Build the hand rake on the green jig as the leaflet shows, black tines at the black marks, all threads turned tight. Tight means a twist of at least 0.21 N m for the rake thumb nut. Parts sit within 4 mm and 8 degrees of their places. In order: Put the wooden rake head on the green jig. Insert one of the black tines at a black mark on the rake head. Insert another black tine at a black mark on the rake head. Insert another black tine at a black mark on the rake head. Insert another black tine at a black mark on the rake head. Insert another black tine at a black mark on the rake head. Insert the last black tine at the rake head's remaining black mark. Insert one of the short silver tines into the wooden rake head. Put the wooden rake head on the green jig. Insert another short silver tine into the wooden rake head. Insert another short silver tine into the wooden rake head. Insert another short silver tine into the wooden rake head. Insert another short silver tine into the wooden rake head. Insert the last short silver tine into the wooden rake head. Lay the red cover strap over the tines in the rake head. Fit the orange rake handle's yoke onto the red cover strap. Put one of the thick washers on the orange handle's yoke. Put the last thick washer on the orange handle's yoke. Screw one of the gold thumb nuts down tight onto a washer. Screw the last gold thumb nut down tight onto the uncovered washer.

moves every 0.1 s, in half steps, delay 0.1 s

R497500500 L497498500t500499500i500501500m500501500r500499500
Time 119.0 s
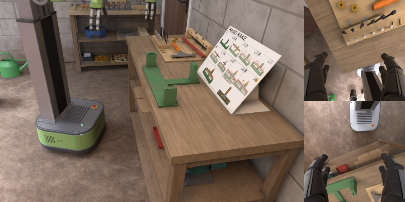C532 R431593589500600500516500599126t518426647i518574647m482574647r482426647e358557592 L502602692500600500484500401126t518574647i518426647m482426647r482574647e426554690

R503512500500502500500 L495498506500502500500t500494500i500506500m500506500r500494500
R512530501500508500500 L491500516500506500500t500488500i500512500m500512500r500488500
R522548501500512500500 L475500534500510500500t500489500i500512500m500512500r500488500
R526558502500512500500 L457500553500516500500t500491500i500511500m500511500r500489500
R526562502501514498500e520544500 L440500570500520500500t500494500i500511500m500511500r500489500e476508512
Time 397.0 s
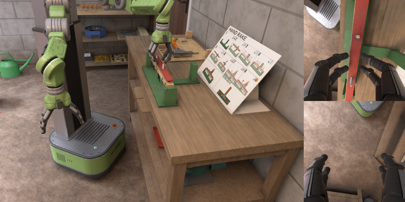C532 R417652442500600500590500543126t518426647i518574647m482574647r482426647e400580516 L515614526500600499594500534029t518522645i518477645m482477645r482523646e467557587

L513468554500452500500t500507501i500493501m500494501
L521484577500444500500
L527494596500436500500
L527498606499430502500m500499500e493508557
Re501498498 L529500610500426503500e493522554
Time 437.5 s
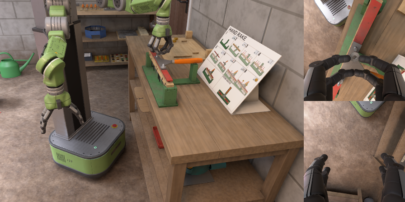C532 R417652442500600500590500543126t518426647i518574647m482574647r482426647e400578516 L516611535500600500582500558016t518516631i518484630m482494630r482506630e465561592

hold
hold
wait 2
L501498506
hold
L499498504
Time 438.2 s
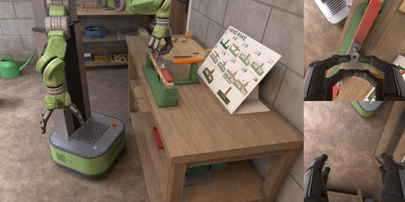C532 R417652442500600500590500543126t518426647i518574647m482574647r482426647e400578516 L516611535500600500582500558016t518516631i518484630m482494630r482506630e465562593

hold
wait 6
L493502510
L487504518
L488506516
L494508508500500503500
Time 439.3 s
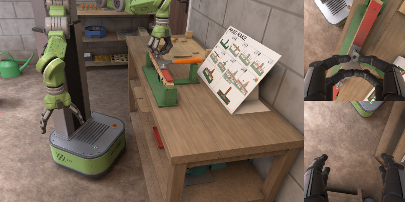C532 R417652442500600500590500543126t518426647i518574647m482574647r482426647e400578516 L515612537500600500582500558016t518516631i518484630m482494630r482506630e464562594

L498510503
L500512503
L500512503
L498514503
L498514503
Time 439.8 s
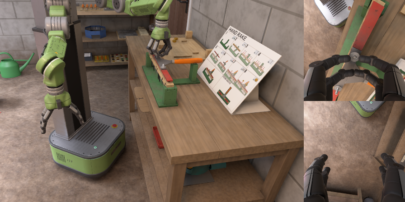C532 R417652442500600500590500543126t518426647i518574647m482574647r482426647e400578516 L514615537499600500582501558016t518516631i518484630m482494630r482506630e464564595

L498512503
L500506503
hold
hold
hold
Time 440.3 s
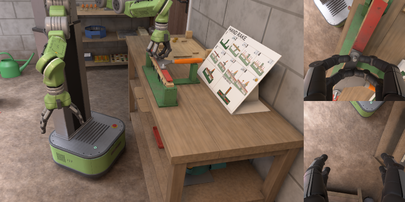C532 R417652442500600500590500543126t518426647i518574647m482574647r482426647e400578516 L514618538499600500582501558016t518516631i518484630m482494630r482506630e464565595

Lt500497499i500505498m500504498
Lt500499499i500502499m500501499r500499499
Lt500501500i500499500m500499500r500501500
Lt500502500i500498500
Lt500502500i500497500m500498500r500502500
Lt500505500i500493500m500489500r500511500
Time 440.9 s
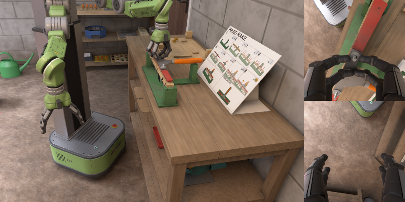C532 R417652442500600500590500543126t518426647i518574647m482574647r482426647e400578516 L514618538499600500582501558018t518517631i518484630m482493630r482507630e464565595

Lt500506500i500492500m500486500r500514500
Lt500503499i500495500
Lt500501499i500499500
Lt500499500i500502500
L499496502
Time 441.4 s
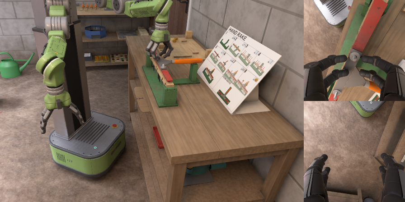C532 R417652442500600500590500543126t518426647i518574647m482574647r482426647e400578516 L514618538499600500582501558030t518522630i518476630m482479630r482521630e464565595

L498476503498490499500
L500456507498478499500t500498500i500502500m500501500r500499500
L503452520500470500500t500497499i500502499m500503499r500497499
L506462536502468501500t500499500i500502500m500501500r500499500
L512478565502462501500t500499499i500502499m500502499r500498499
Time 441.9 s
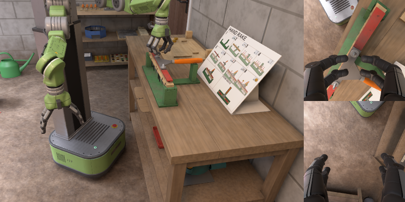C532 R417652442500600500590500543126t518426647i518574647m482574647r482426647e400578516 L515611539500600499574501568025t518520630i518479630m482479630r482521630e464561596

L519490590500452500500t500500501i500500501m500500501r500500501e488506551
Re501500498 L523498608500444500500i500500501e487524555
L523500615500440500500
L523500618502440501500
L523502618502440501500
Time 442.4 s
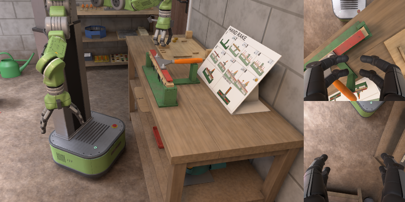C532 R417652442500600500590500543126t518426647i518574647m482574647r482426647e400578516 L519608561500600499538501593024t518520631i518480631m482480631r482520631e460563608

L524506616502440501500
L524508616503438500500
L524512616503438500500
L523516615500438500500
L524518616500440500500
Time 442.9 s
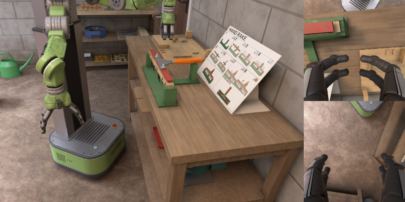C532 R417652442500600500590500543126t518426647i518574647m482574647r482426647e400578516 L526610591500600499483501599024t518520631i518480631m482480631r482520631e457566620

L523520615503440500500
L523520615503440500500
L523520615501438498500
L524518616501438498500
L523520615503440500500
